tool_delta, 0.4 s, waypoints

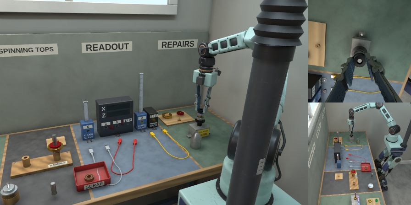R 246 467 1097, 0 100 0, 75 0 -66, 29. Base. Camera 621, 1 38 93, 100 -3 0

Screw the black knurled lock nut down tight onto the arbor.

R499500499500500603491 B500500500
